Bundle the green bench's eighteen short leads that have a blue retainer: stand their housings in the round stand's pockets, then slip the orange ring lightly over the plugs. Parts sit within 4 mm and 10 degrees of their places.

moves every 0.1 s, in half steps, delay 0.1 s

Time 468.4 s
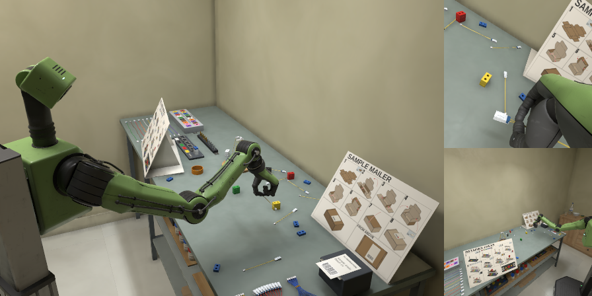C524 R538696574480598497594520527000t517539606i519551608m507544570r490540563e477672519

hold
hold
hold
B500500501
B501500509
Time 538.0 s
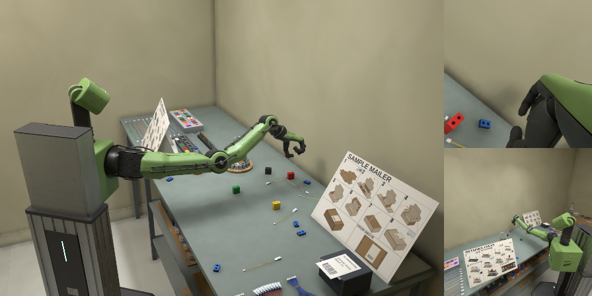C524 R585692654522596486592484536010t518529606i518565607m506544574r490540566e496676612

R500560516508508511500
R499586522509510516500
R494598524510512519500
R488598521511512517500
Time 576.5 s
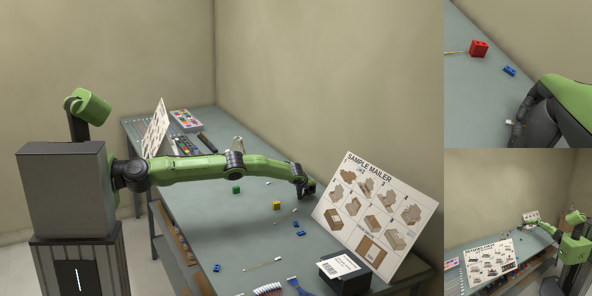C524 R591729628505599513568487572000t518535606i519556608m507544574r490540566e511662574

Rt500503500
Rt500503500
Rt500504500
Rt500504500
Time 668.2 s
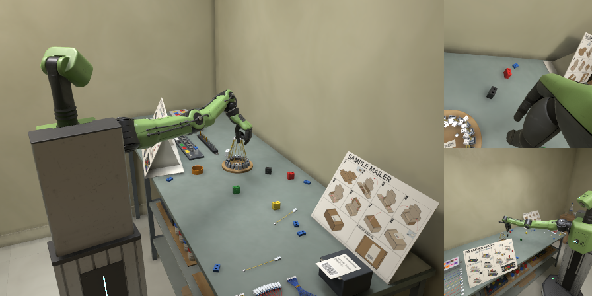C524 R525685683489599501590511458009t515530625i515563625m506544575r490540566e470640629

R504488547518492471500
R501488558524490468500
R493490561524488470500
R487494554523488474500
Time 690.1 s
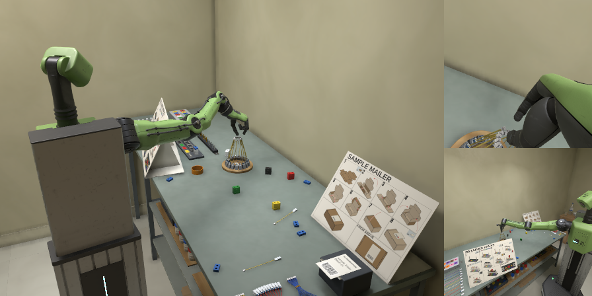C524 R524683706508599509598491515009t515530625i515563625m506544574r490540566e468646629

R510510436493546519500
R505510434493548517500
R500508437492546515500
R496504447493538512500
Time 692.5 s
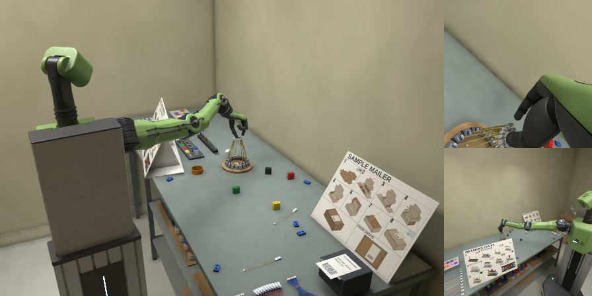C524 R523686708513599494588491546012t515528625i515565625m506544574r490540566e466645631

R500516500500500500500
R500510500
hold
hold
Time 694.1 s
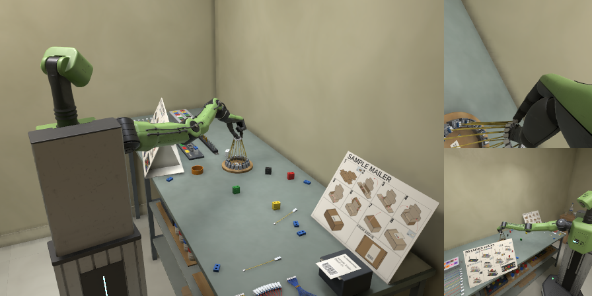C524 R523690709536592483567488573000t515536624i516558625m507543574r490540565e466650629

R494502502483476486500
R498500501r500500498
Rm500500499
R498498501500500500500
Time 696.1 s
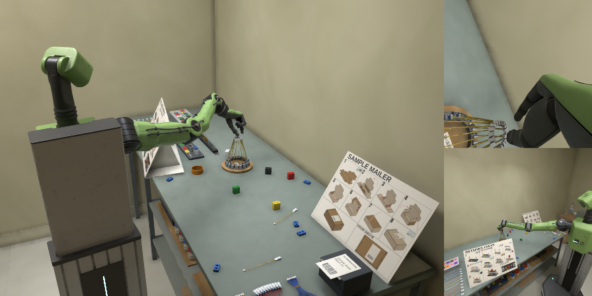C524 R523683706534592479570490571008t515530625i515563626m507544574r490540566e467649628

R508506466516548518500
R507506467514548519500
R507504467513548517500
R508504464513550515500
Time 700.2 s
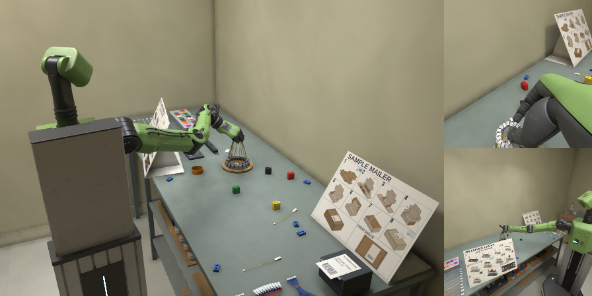C524 R523690701538580547577500436004t515533624i516560626m506544575r490540566e470658622

R505500496
R505500496498500499500
R503498497496498499500
R504496499489492504500
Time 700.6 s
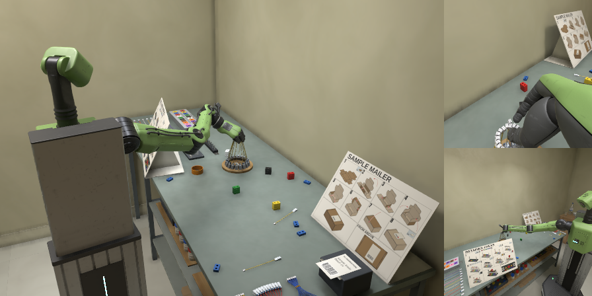C524 R524690700539580545577499436004t515533624i516560626m506544575r490540566e471658622

R505496503479482506500
R504498505475476508500
R504498505475476508500
R504498505477476507500
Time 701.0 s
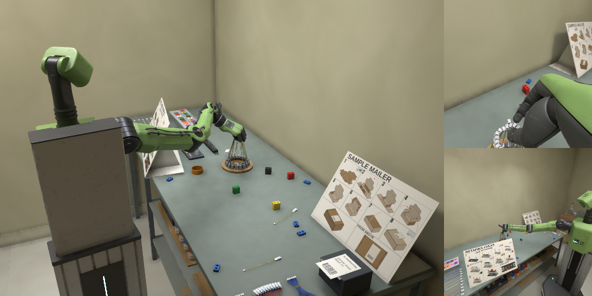C524 R524689700531587538584494446004t515533624i516560626m506544575r490540566e470656623

R504496505477474507500
R502498506480476504500
R502498506482478503500
R500500506485478505500
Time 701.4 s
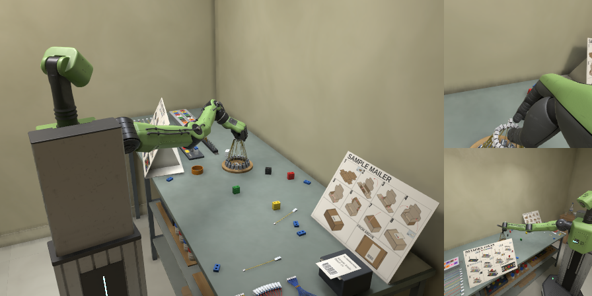C524 R525689701520594528593491463004t515533624i516560626m506544575r490540566e469653625

R500498506485478505500
R500498506489482504500
R500498506492486500500
R500500506494488500500
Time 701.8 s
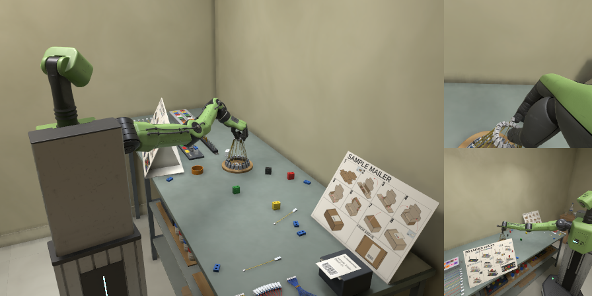C524 R525689702514597520597491479004t515533624i516560626m506544575r490540566e468651627

R497500505494490502500
R497498505496494501500
R499498502
R500500500
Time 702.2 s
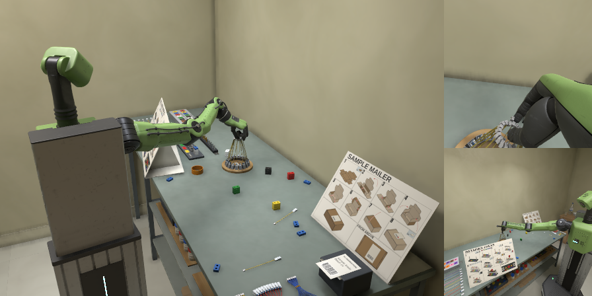C524 R524689703512598517599491486004t515533624i516560626m506544575r490540566e468650627

hold
R500500500500500500500t500501500i500498500
R501500502502500499500t500503499i500496499m500500498r500500499
Rt500502500i500498500m500499500r500499500
R502500501502500499500t500503499i500497499m500500499r500500499
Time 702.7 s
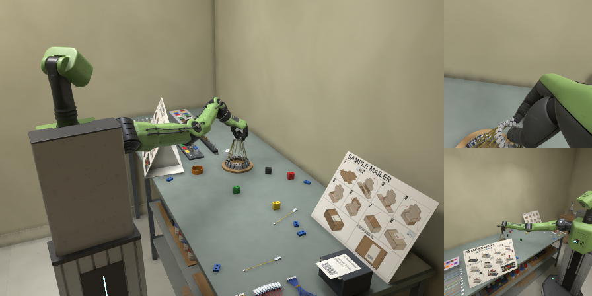C524 R524689703512598518599490487002t515534624i516559626m506544574r490540566e468651627

R502498501504502499500t500502500m500500498r500500498
R502498501t500500501i500501500m500500501r500500501
R502500501504500499500t500500501m500500501r500500501
R501500502
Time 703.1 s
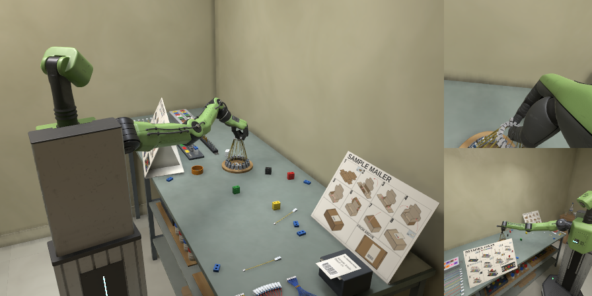C524 R525689703513597520598490486000t515536624i516557625m506544573r490540564e468651627

hold
R500498500500500500500
hold
hold
Rt500494500i499506500
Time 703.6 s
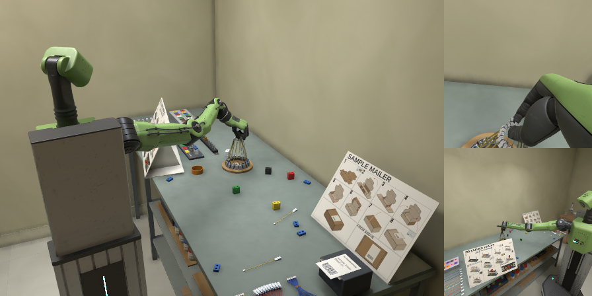C524 R525689704513597520598490486000t515536625i516558625m506544574r490540566e468651627

hold
hold
Ri500502500
hold
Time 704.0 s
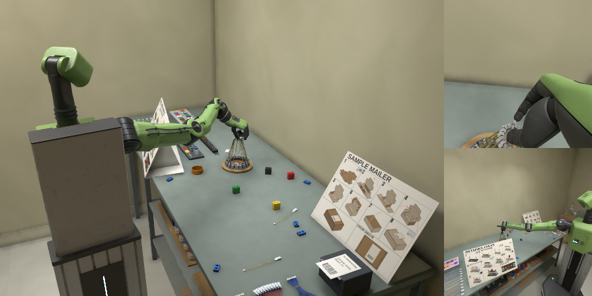C524 R525689704513597520598490486008t515530625i515563625m506544574r490540566e468651627

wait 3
R498498499
R498492499
R500488500
R500484500
R499480498
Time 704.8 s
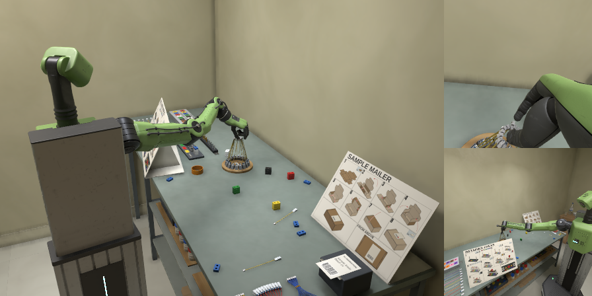C524 R525688704513597520598490486009t515530625i516563625m506544574r490540566e468650627

R501472498501502502500
R505474484498508507500
R509488460490518514500
R511502440484526522500
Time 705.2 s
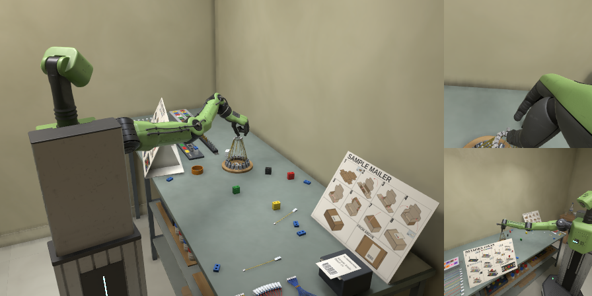C524 R526683702511597520598492483009t515530625i516563625m506544574r490540566e469648627

R506510429479530527500
R497512430480528529500
R493510442483522526500
R492506461489514518500
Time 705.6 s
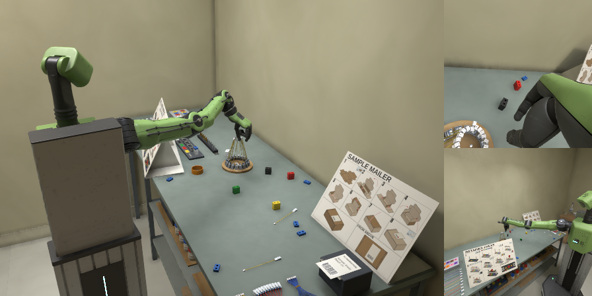C524 R526685688496600506593506464009t515530625i516563625m506544574r490540566e470642628

R496502480
R498500494
hold
hold
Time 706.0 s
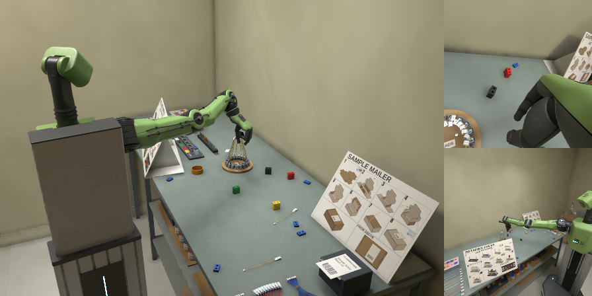C524 R525685683488599501590511458009t515530625i516563625m506544574r490540566e470640629

R500500513499488498500
R502498527501472496500
R502496539500460492500
R502494547501452489500
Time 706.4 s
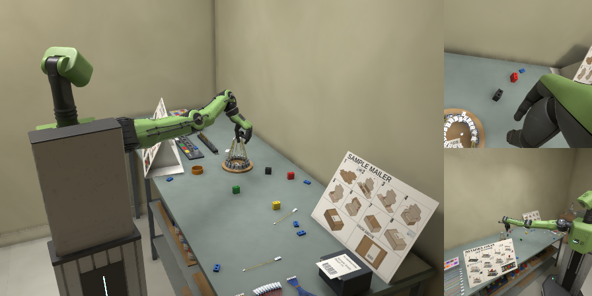C524 R525685686489599500594510467009t515530625i516563625m506544574r490540566e470641629

R501492552500448487500
R499490552500446485500
R495490554497446484500
R495490552497450482500
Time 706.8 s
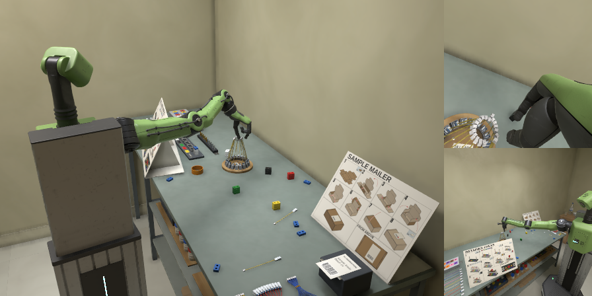C524 R526684697500600497600500509009t515530625i516563625m506544574r490540566e469643629

R496500541497460484500
R496514528498472488500
R498522515498486494500
R500522506499494498500
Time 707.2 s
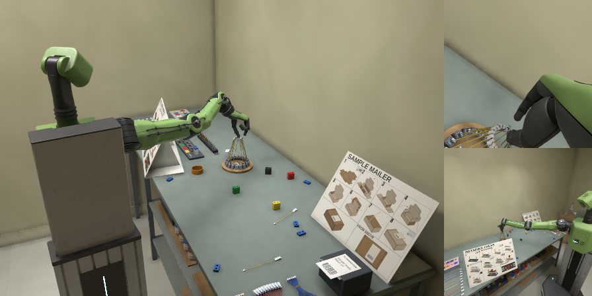C524 R525685705512599496593490535009t515530625i516563625m506544574r490540566e467645629

R501520502
R500518500
hold
hold
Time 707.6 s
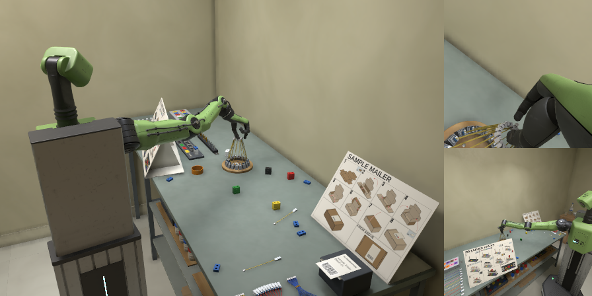C524 R525689705512599496593490536009t515530625i516563625m506544574r490540566e467646630

R499500498
hold
Rt500506500i500496500
hold
Ri500495500
Rt500504499i500497499
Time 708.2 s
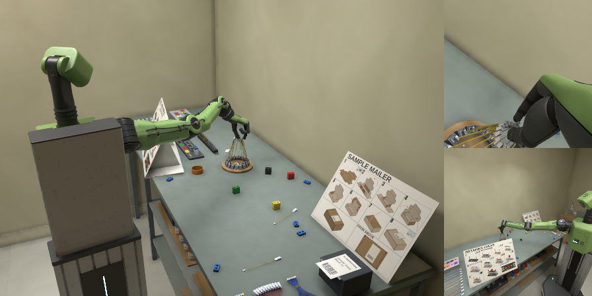C524 R525689705512599496593490536003t515535625i516561626m506544574r490540566e467646630

Rm500500498r500500498
Rt500500499i500499500m500499500r500500501
R498500501t500499500
Rt500501500m500500499r500501500
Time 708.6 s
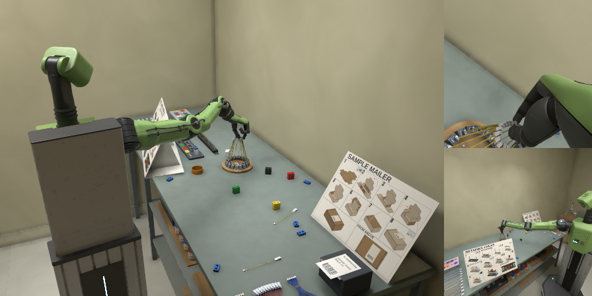C524 R525689705512599496593490536000t515537624i516558625m506543574r490540566e467646630

R499502498502502499500t500502500r500501498
R501500498509514501500t500499500m500501500r500500499
R501500496518526503500r500499501
R499498496522534504500
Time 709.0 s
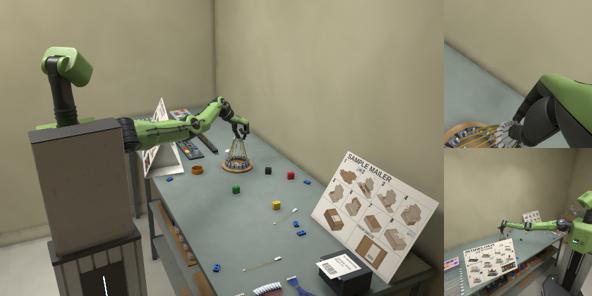C524 R525690705511599498594490532000t515537624i516558625m506544573r490541565e467647630

R499500496520532504500
R499500498513520502500
hold
hold
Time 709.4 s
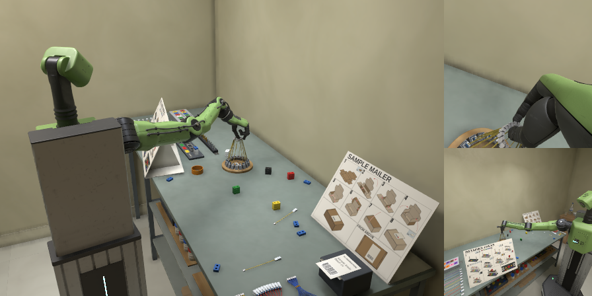C524 R525690705510599510599489510001t515535624i516558625m506544574r490540566e467648629

Rt500495500i500505500
Ri499505500
Rt500495500
hold
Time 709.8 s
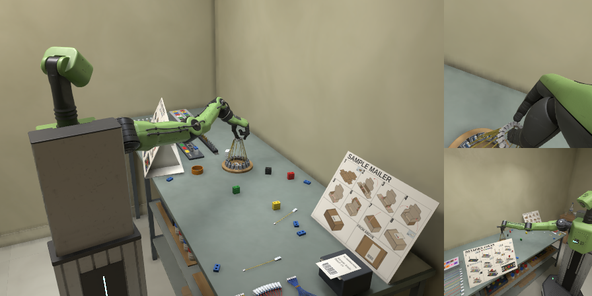C524 R525690705510599510599489510007t515532624i515562625m506544574r490540566e467648629

Ri500501500
hold
R500498500
R500494500
R500488500
R499486498
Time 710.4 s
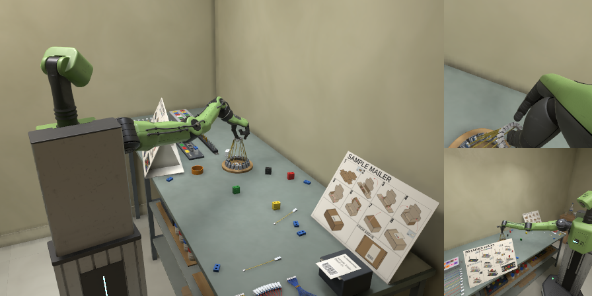C524 R525689705510599510599489510009t515530624i515563625m506544574r490540566e467648629

R499486498501500502500
R498480501
R499476496501502502500
R502480480500514506500
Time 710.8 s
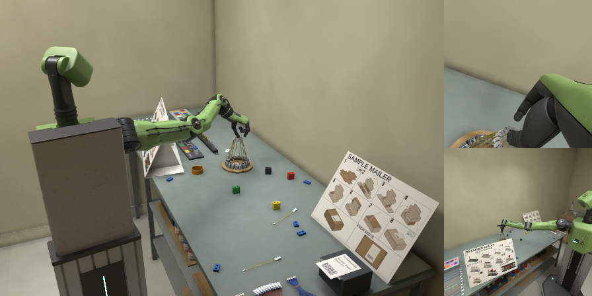C524 R525685705509599510599490510009t515530624i515563625m506544574r490540566e468647629

R507488462497526511500
R507500448495536516500
R504508438493542519500
R500510437491544519500
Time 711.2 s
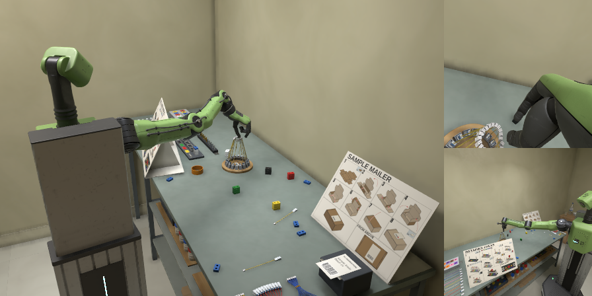C524 R526683698503600507600498493009t515530624i515563625m506544574r490540566e469644629

R496508440491540517500
R495506449492534515500
R495504462493526511500
R495502478495514506500
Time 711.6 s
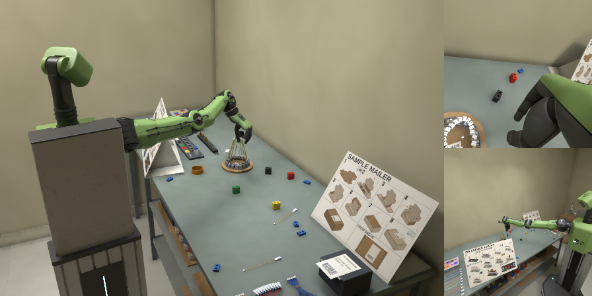C524 R525685685490599502592510462009t515530624i515563625m506544574r490540566e470641629

hold
hold
R499500498500500500500
B499500499
B494500491
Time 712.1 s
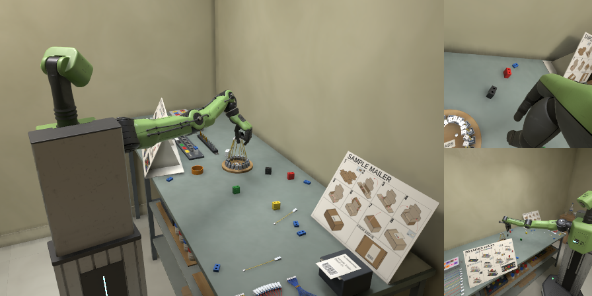C524 R525686683489599501590511458009t515530624i515563625m506544574r490540566e470640629

B484500475
R503498495 B473501456
R508496491 B464502442
R509496490 B460502435
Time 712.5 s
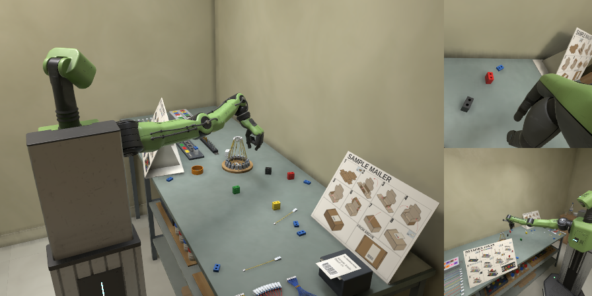C524 R537686669489599501587510452009t515530624i515563625m506544574r490540566e479641618

R502498495 B459502436
B462502441
B469502452
B480501467
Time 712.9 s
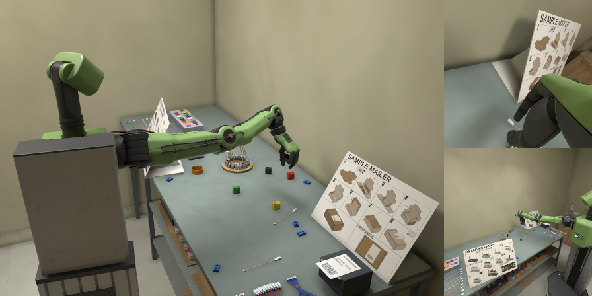C524 R572686616489599504575511435009t515530624i515563625m506544574r490540566e502640583

R494500506 B491500486
R492500513
hold
hold
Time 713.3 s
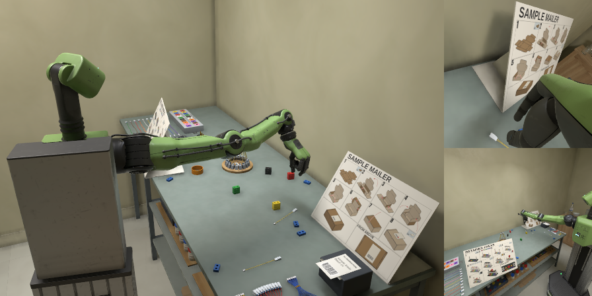C524 R576686607489599505573511432009t515530624i515563625m506544574r490540566e508640571

hold
hold
hold
hold
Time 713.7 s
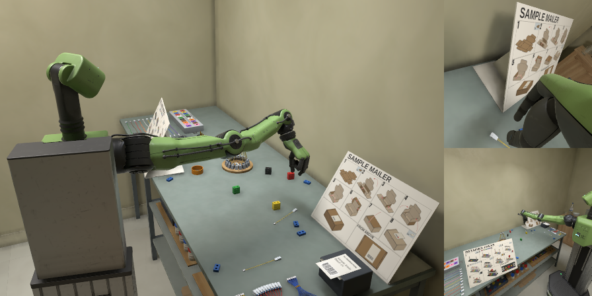C524 R577686606490599504573511432009t515530624i515563625m506544574r490540566e507640572

R488504525500490497500t500492500i500508500
R475510554502480496500t500484500i500517500
R459516580501472494500t500477500i500524500
R446518594503466493500t500476500i500524500
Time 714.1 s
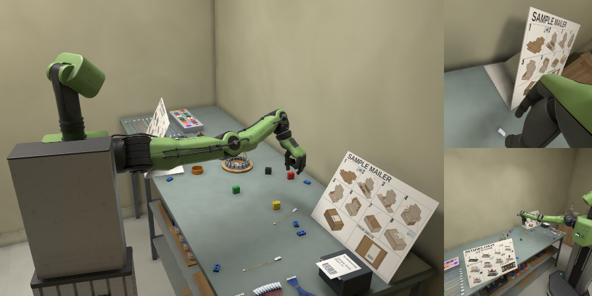C524 R573687614491600504579510440024t515520624i515574626m506544574r490540566e506642573

R438522600504462495500
R431524597505462494500
R424524594505462494500
R419524591505462497500
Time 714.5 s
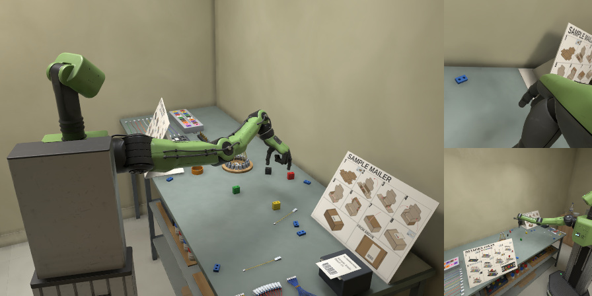C524 R559692635495600504593507464054t515500624i515594626m506544574r490540566e499651579

R416524586506464498500
R410526580506464498500
R405526577506464498500
R401524572509464499500
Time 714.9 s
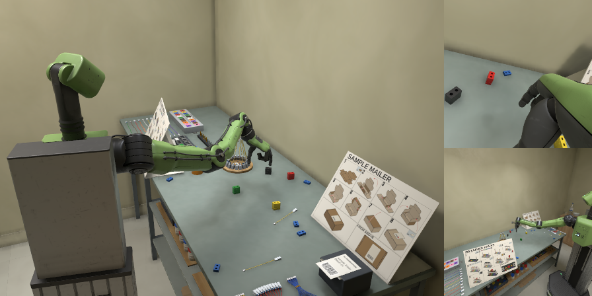C524 R543697650495600507599506487055t515499624i515594626m506544574r490540566e492659582

R398524567509466499500
R395522559508466501500
R391520554508466501500
R388518549508468501500
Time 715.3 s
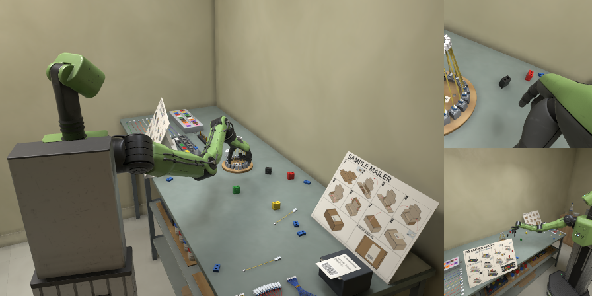C524 R522702664494599511599505513055t515499624i515594626m506544574r490540566e483668584

R386518543510468503500
R385514539511468502500
R385512531512470504500
R388510525511472505500
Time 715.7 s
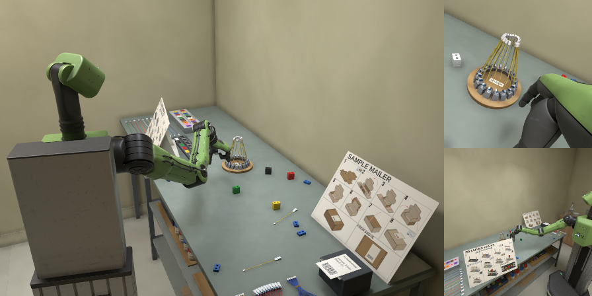C524 R494706674488598517592504540055t515500624i515594626m506544574r490540566e474676584

R403506519510476503500
R424504514507480503500
R457502508504490502500
hold
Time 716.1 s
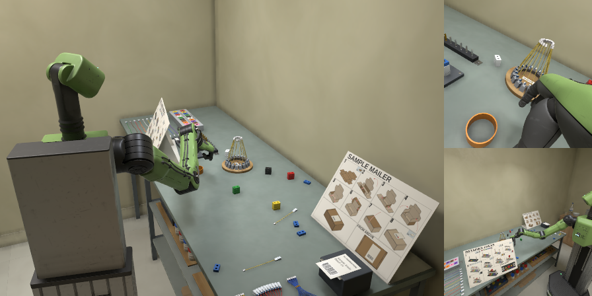C524 R476707678483596520584503555055t515499624i515594626m506544574r490540566e466683583

hold
R498500501
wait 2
R498500501500500500500
R500500503
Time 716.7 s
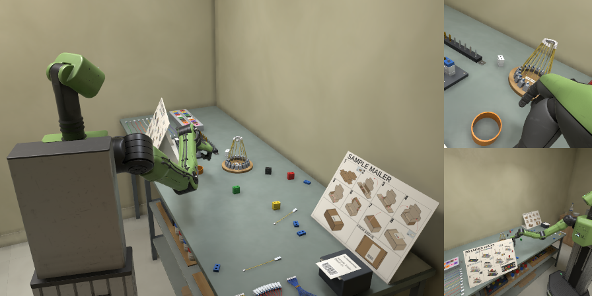C524 R475707678482596521584504555055t515499624i515594626m506544574r490540566e466683583

hold
hold
hold
R491512521510500503500
R483526541520498508500
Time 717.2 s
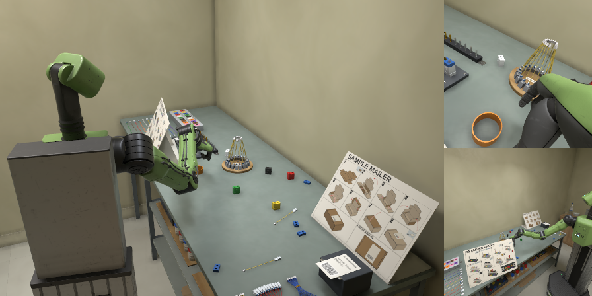C524 R475707678482596521584504555055t515499624i515594626m506544574r490540566e465683583

R479540547521498509500
R480546538519498509500
R487544524512498506500
R496540508505500504500
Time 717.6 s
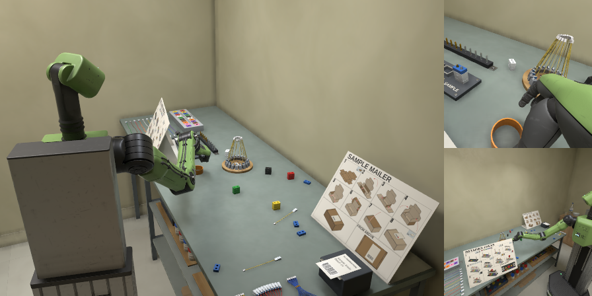C524 R472713687477592532583502556055t515500624i515594626m506544574r490540566e462684584

R500530500
R500524500
R500520500500500500500
R500518500
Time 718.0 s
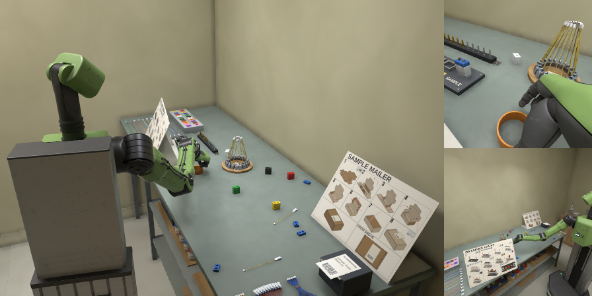C524 R470721689474590535583502556055t515500624i515594626m506544574r490540566e461685583

R500510500500500500500
hold
R499500498
hold
Rt500505500i500496500
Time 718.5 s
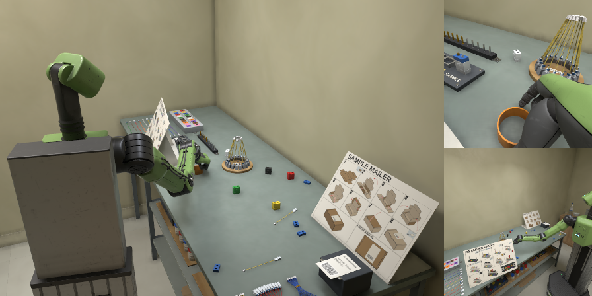C524 R470724689474590535582502557055t515500624i515594626m506544574r490540566e461685583

Rt500506500i500495500
Rt500506500
Rt500506500i499495500
Rt500506500i499495500
